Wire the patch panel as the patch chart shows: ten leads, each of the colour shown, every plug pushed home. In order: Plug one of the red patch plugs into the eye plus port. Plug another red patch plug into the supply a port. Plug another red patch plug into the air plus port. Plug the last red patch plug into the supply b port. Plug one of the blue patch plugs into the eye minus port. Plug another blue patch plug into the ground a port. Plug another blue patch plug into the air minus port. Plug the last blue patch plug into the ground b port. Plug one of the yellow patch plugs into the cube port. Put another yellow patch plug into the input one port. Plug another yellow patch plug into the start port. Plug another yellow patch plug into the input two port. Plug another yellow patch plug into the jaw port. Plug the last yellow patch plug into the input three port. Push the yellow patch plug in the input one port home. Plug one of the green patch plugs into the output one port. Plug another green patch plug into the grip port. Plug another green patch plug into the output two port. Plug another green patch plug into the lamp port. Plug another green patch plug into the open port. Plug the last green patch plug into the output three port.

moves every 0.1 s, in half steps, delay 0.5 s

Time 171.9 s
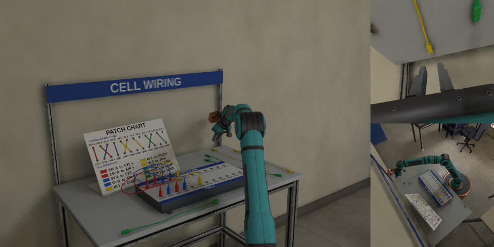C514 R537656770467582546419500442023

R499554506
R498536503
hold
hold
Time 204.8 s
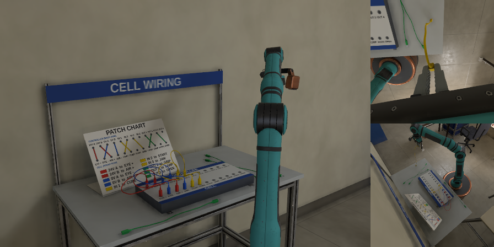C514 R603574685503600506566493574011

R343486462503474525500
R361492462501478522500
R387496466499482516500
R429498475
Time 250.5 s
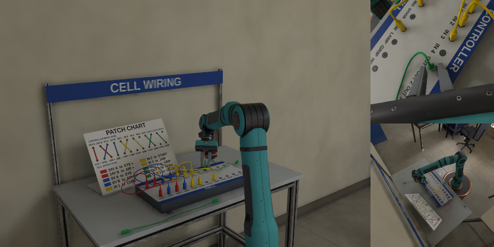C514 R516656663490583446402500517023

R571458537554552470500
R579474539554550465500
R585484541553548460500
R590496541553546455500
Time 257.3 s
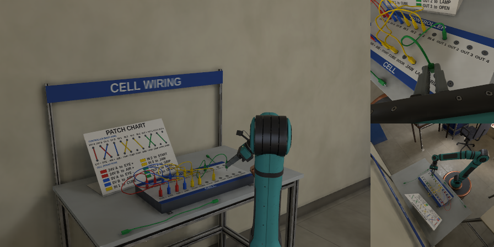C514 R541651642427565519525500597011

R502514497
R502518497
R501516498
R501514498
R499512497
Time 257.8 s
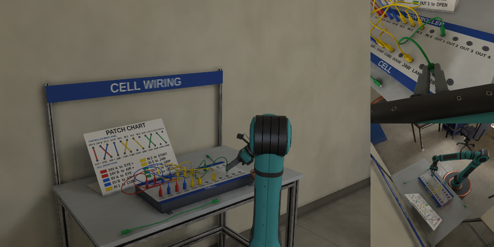C514 R542653642427566520526500597011

R501510498
hold
hold
hold
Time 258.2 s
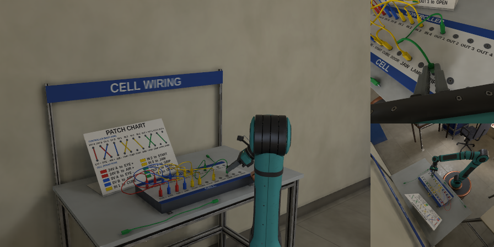C514 R542656642427565520526500597011

R501506498
R501510498
R501516498
R499518497
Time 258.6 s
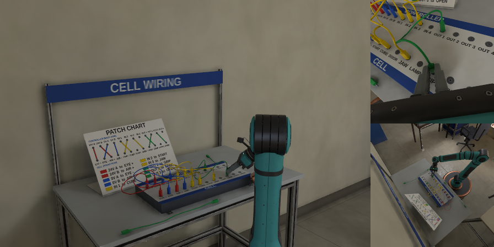C514 R542658642427565520526500597011

R499516497
hold
hold
R499502497
R499496497
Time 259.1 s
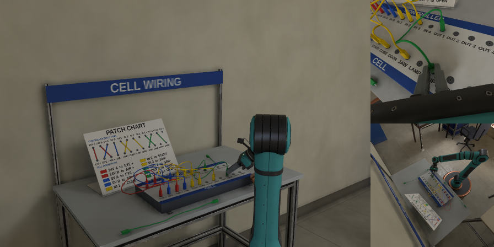C514 R542659642426565520526500597011

hold
hold
hold
R501496498500500500515
R501498498500500500512
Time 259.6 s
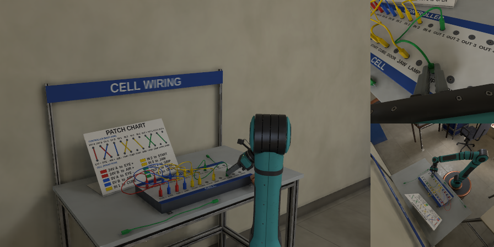C514 R542659642427565520526500597011

hold
hold
hold
hold
R513478494
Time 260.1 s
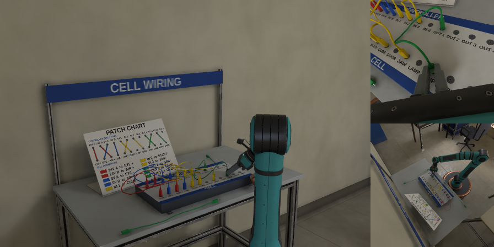C514 R542659642427566520526500597023

R529456492500498500500
R537424497499486494500
R534406509498472487500
R517406537502452478500
R502418558503438472500
R488440573505430468500
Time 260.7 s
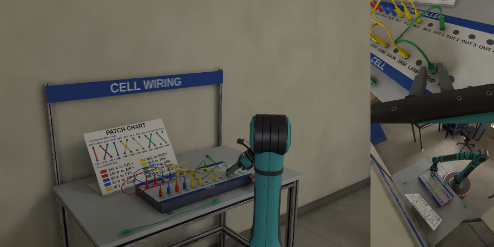C514 R543658642427566520526500597023

R484456579507428466500
R482468578512428465500
R483476581515428467500
R484482579520430468500
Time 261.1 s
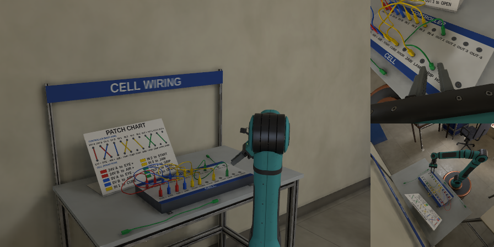C514 R548642646432573504503498600023

R486488583523430470500
R488492584527430472500
R488496584527430475500
R487498586530430478500
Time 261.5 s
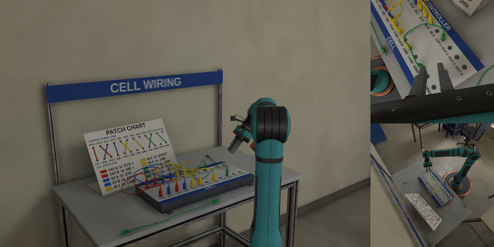C514 R545636658448584485467496594023

R488496589531430479500
R487496590534430483500
R486496592534430486500
R483496593537430490500
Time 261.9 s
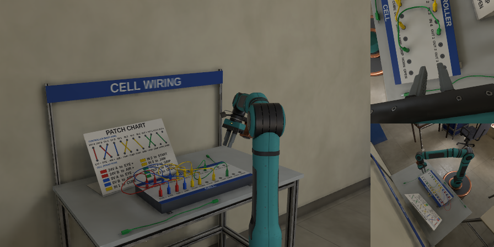C514 R543635675474595481427493568023

R482496594537428493500
R478496597540428496500
R479498600539430501500
R474506604539430505500
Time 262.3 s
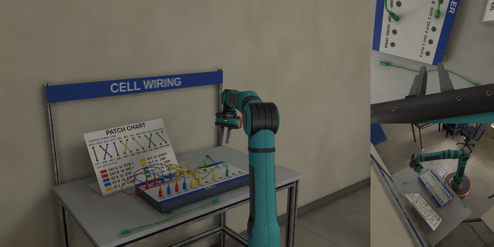C514 R541634688489599490407493536023

R471514604540430508500
R471536604540430511500
R469552603540432515500
R469574601540436520500
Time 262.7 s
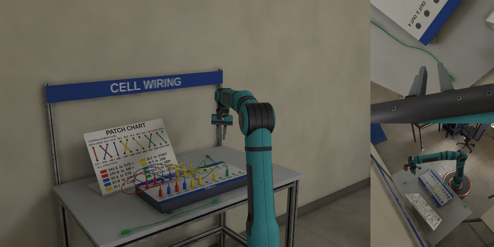C514 R537634707493599510401494488023

R468586598539442524500
R474586585535456524500
R480574570529472522500
R490546543
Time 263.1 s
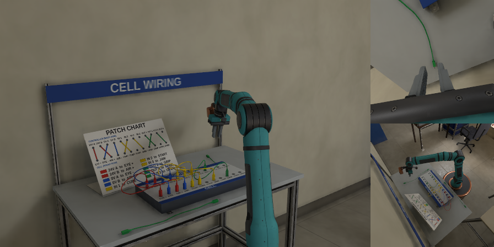C514 R532638722482595524412496452023

R495522520509494508500
hold
hold
hold
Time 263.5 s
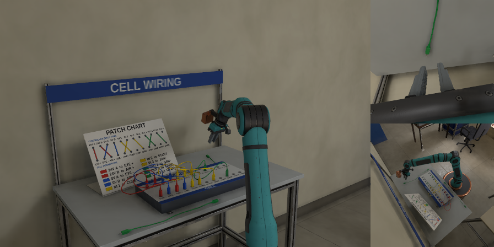C514 R527654740460585534434499425023

hold
R497508493508512510500
R492520490517526518500
R488528488526540526500
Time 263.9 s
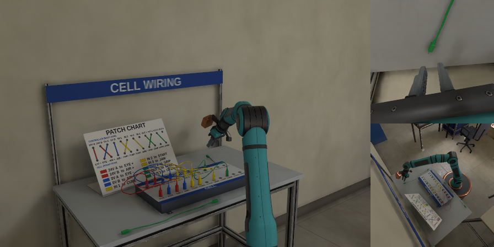C514 R526657743456582536436500423023

R487534490533550527500
R491542495532554524500
R497550498529552518500
R500552500520536510500
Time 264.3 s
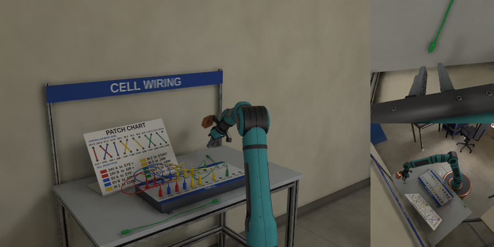C514 R525659742455577545430500429023

R501550503511520505500
R499534502
hold
hold
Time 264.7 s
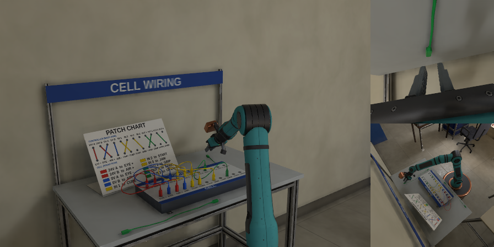C514 R524665742460563567414499449023

hold
hold
hold
R499498497500500500477
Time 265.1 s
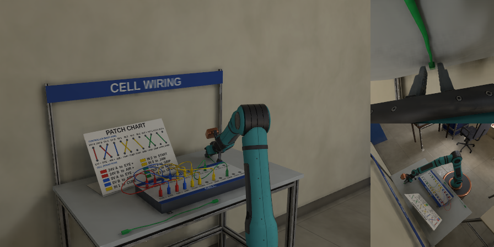C514 R524672742465559573410500457023

hold
hold
hold
hold
hold
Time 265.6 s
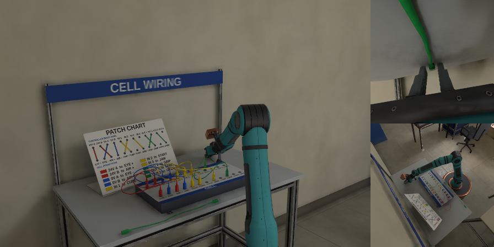C514 R524672742465559573410500457011

R502476497500496500500
R504452493500492500500
R508418486500488500500
R511392479498484499500
R518372471497484498500
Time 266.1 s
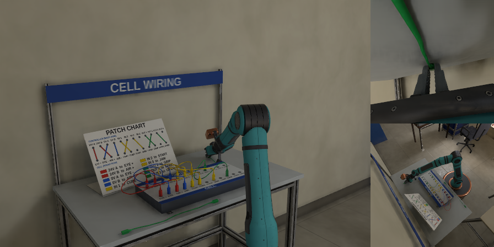C514 R524672742465559573410500457011

R526358465493484496500
R535354458490488494500
R540352454488492493500
R544354452486496492500
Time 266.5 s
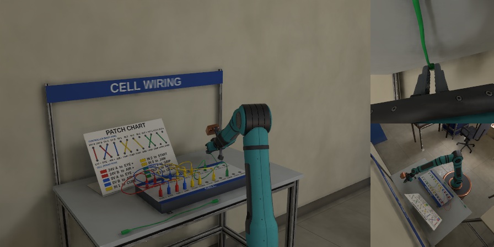C514 R525659740460559570413500450011

R545354450486500492500
R545356450485506491500
R548356449485510491500
R549356450485516491500
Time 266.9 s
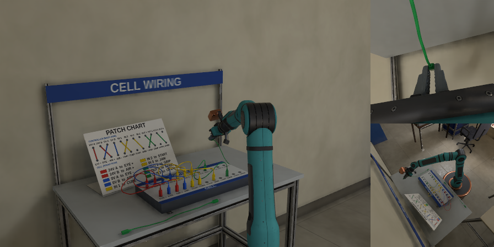C514 R530638735457563564417500445011

R552356450485520491500
R555356452484526492500
R562360456485530493500
R579368464487536494500
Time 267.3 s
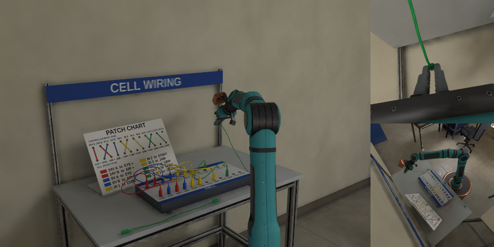C514 R539611726463572559415499447011

R596380474487542494500
R620406492487548494500
R638434512486552496500
R648462530486556496500
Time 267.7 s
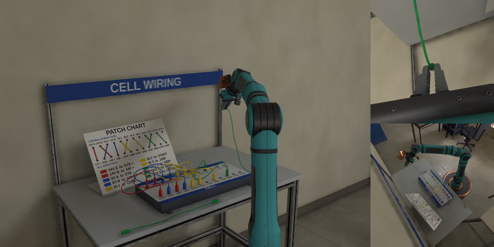C514 R547590719473578557409499458011

R649480540487556499500
R632490541489550498500
R607496535492540498500
R568498523
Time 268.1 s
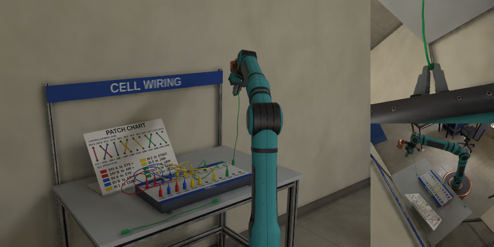C514 R569572718492583555401499487011

R533498511499512497500
hold
hold
hold
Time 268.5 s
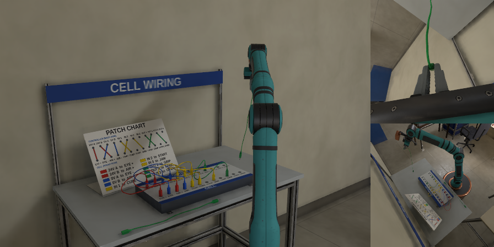C514 R590571725507587550401499515011

hold
hold
hold
hold
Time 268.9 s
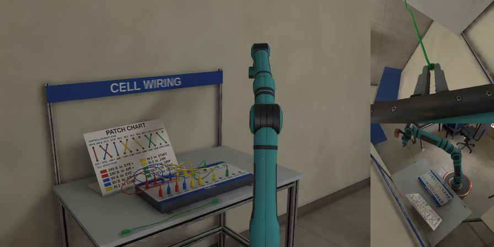C514 R593571726509587549402500518011

hold
hold
hold
hold
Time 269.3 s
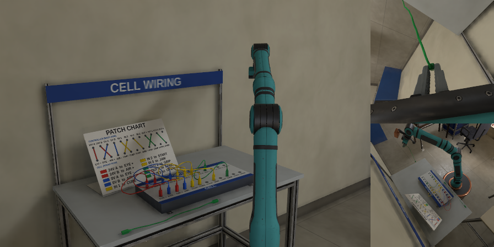C514 R593571726509587549402500518011

hold
hold
hold
hold
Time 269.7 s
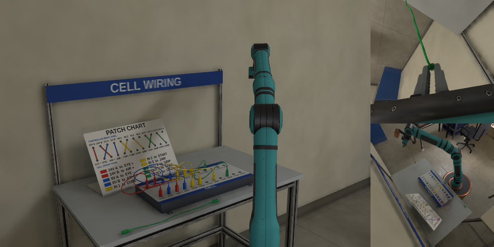C514 R593571726509587549402500518011

hold
hold
R492528490494500501500
R484560481487502502500
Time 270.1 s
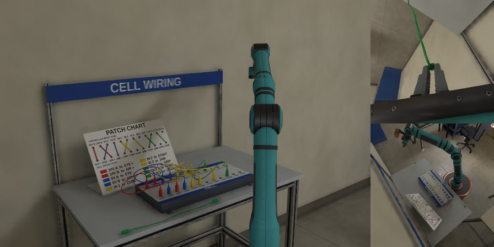C514 R593571726509587549402500518011

R466594467482502503500
R451608454476502504500
R433610438472502507500
R418602426470502507500
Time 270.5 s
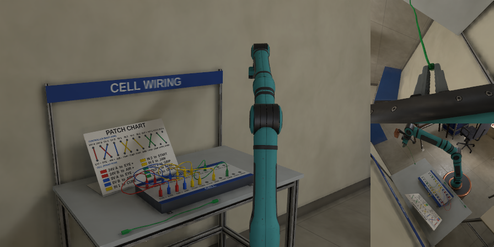C514 R592573725509587548402500518011

R409594416464502509500
R403588410460500511500
R403588410456500511500
R403588410453500511500
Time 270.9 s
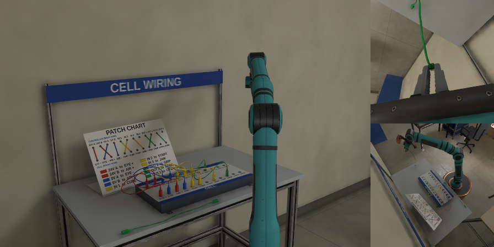C514 R585589719508592538402500519011

R403590410449502511500
R404588408448502512500
R404584408447500514500
R402578407448500512500
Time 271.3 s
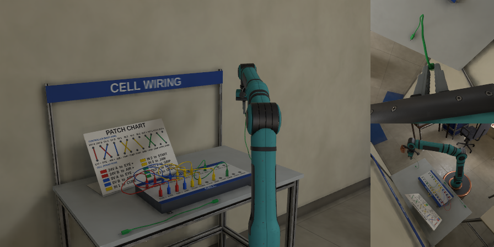C514 R570605705503598517402500520011

R396572406449498514500
R393566406452498513500
R394570416458496512500
R402578430461496509500
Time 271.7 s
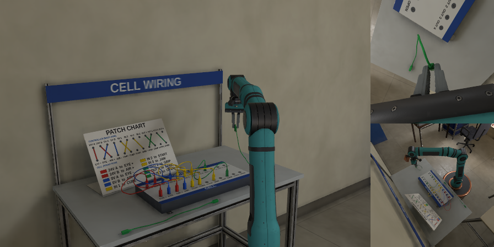C514 R552623688496599485402499520011

R421586449466496505500
R443584467472498504500
R465572481477498502500
R481556488485500502500
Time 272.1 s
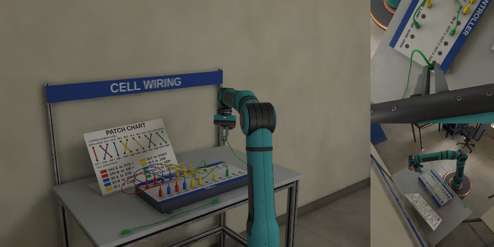C514 R534635674491591459402499519011

R493534493490500501500
R496514495
hold
hold
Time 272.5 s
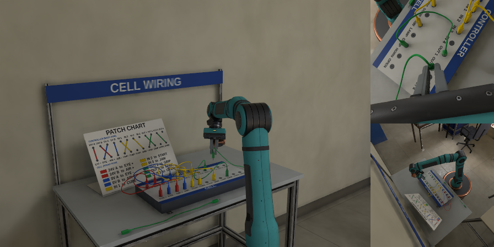C514 R526648668490584446402500517011

hold
R501508498
R501516498
R499520497
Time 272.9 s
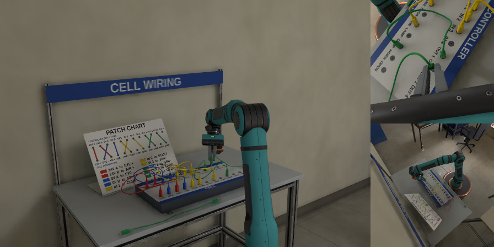C514 R524652668490581442402500517011

R499518497
R499514497
R499512497
hold
R499506497
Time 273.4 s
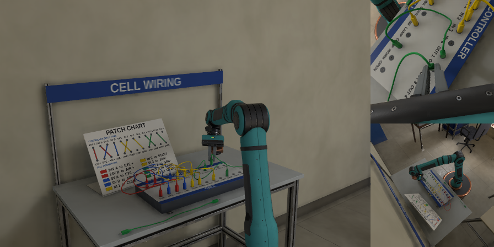C514 R525655668490581442402500517011

hold
hold
hold
R499506497
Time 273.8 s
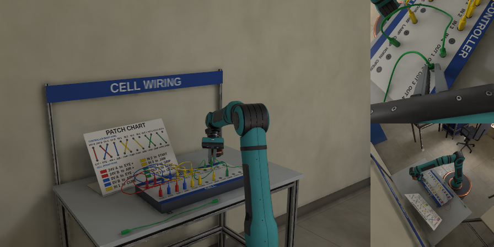C514 R525657668490581442402500517011

R499512497
R499516497
R499520497
hold
hold
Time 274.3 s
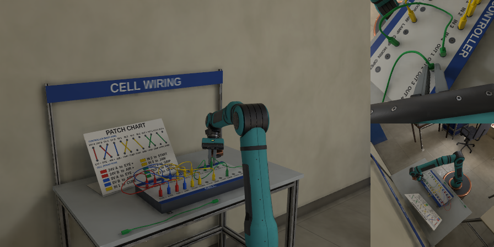C514 R525657668490581442402500517011

R499512497
hold
hold
R499504497
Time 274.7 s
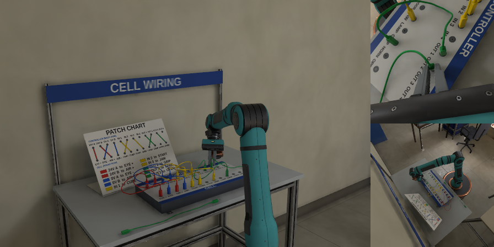C514 R525659668490580441402500517011

R499496497
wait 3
R499496497502500501515
R499498497502500501512
hold
hold
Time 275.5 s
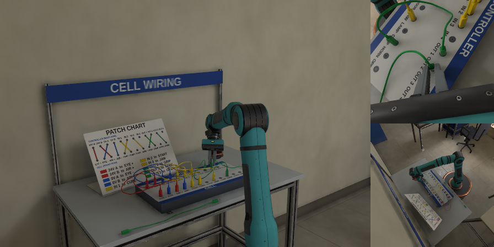C514 R525659668490581442402500517011

hold
hold
hold
R502476508
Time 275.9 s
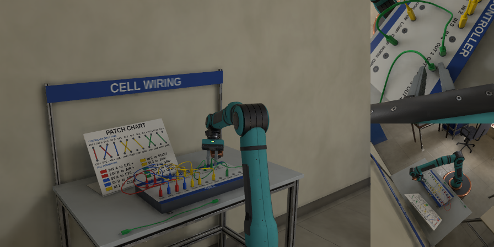C514 R524659668490581442402500517023

R505450522503502499500
R512422533512514496500
R522408537524526491500
R536410534539540486500
R547422534549548481500
R561444535553552474500
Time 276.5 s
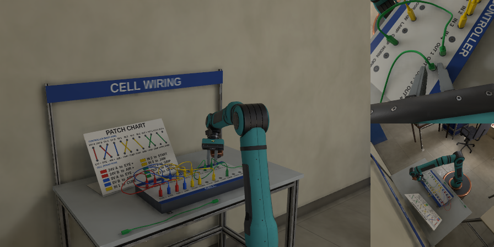C514 R525654670489582443402500518023

R571460537555554468500
R579476539555552464500
R584484540556550459500
R590496541554546454500
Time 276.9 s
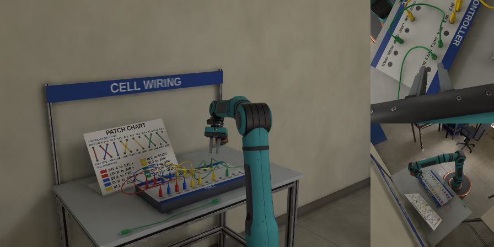C514 R530642676486591461407501536023

R593506540552542450500
R594526539551538444500
R593542536547534442500
R580554530541526448500
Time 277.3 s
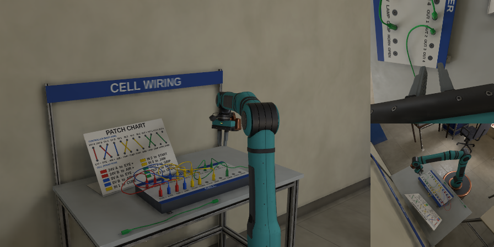C514 R544637684501600498425502566023

R564556525534516455500
R540540515522508471500
hold
R506506499504500493500
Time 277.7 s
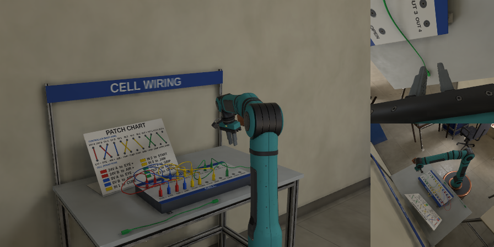C514 R560641690533592521443501582023

hold
hold
hold
R522512506502498497500
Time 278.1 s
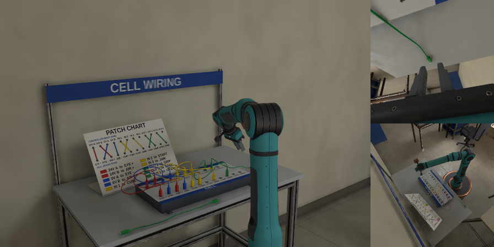C514 R567648693547583530447500585023

R544528513504494493500
R571546522507488488500
R586556527512484484500
R594562530513480482500
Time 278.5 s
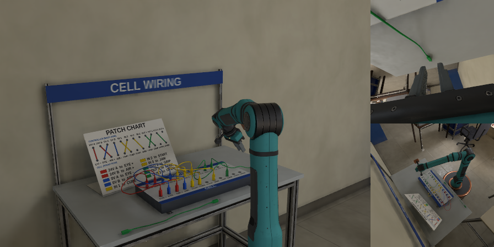C514 R567648693549582530447500585023

R592566530512478484500
R573566526510480487500
R551564520508486491500
R530556512
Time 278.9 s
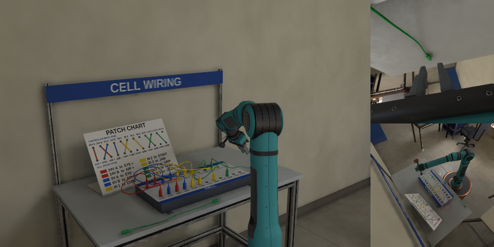C514 R578656698552577537441500581023

R516546505504496498500
R508526502
hold
R501502498500500500500
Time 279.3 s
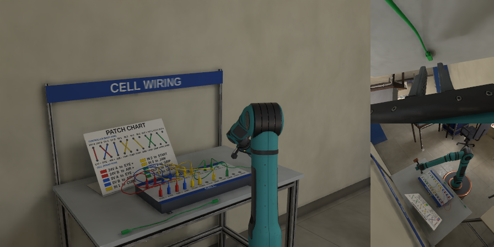C514 R590667702552571547433500575023

R499498497
hold
hold
hold
